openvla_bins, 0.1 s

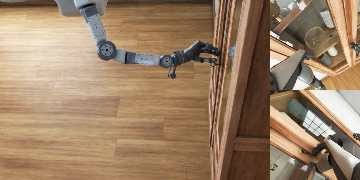R 353 -148 1538, 93 22 -31, 37 -72 59, 26, tips 15 26 125, 23 67 125, 6 67 125, -10 40 66, -22 39 60. L 272 -497 1569, 10 67 74, -99 -2 14, 96, tips 15 12 123, 21 -106 124, 4 -106 125, -13 -107 122, -28 -104 102. Camera 1999, -10 -67 -74

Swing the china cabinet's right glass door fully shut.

126 130 130 128 127 127 70 128 128 128 128 128 128 128 128 128 128 128 128 128 128 128 128 128 128 128 128 128 255 128 128 128 128 128 128 128 128 128 128 128 128 128 128 128
